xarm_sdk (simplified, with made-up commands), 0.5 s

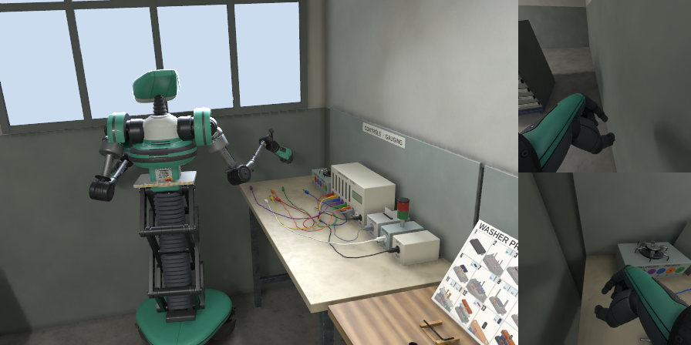R 384 -649 132, 55 -11 -83, -22 -97 -2, 12, tips 15 28 124, 15 67 125, 6 43 74, -10 41 66, -22 40 59. L 282 364 100, 57 15 -81, 27 -96 2, 13, tips 15 -27 125, 15 -66 125, 6 -43 74, -10 -40 66, -22 -39 60. Base. Camera -2094 -369 850, 95 -4 -30, -6 -100 -5
right.set_servo_cartesian([384.1, -648.6, 132.1, -178.4, -34.4, -13.8])
right.set_gripper_position(110)
right.move_thumb(14.8, 27.5, 124.1)
right.move_index(14.9, 66.8, 125.4)
right.move_middle(6.5, 43.2, 73.9)
right.move_ring(-9.9, 40.6, 66.4)
right.move_little(-21.5, 39.6, 59.2)
left.set_servo_cartesian([281.5, 364.1, 99.7, 178.8, -36.3, 16.3])
left.set_gripper_position(112)
left.move_thumb(14.8, -27.3, 124.8)
left.move_index(15.1, -66.5, 125.4)
left.move_middle(6.5, -43.4, 74.0)
left.move_ring(-10.0, -40.4, 65.7)
left.move_little(-21.6, -39.2, 59.6)
base.move(0.0, 0.0, 0.0)

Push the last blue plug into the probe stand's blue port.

right.set_servo_cartesian([376.5, -669.2, 140.9, -179.4, -36.3, -12.7])
right.set_gripper_position(113)
right.move_thumb(15.0, 27.6, 124.1)
right.move_index(14.8, 67.1, 125.6)
right.move_middle(6.4, 43.2, 74.0)
right.move_ring(-9.9, 40.6, 66.5)
right.move_little(-21.3, 39.5, 58.6)
left.set_servo_cartesian([281.6, 364.4, 99.9, 178.8, -36.3, 16.3])
left.set_gripper_position(113)
left.move_thumb(15.0, -27.3, 124.3)
left.move_index(15.0, -66.4, 125.4)
left.move_middle(6.4, -43.4, 74.1)
left.move_ring(-10.0, -40.4, 65.4)
left.move_little(-21.3, -39.2, 59.3)
